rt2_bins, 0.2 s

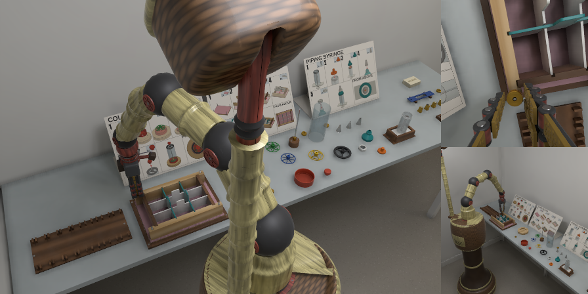R 663 -69 97, 0 0 -100, -83 55 0, 30. Base. Camera -242 515 1317, 46 -55 -69, -77 -64 0

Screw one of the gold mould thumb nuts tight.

0 128 128 128 128 128 128 232 128 128 128
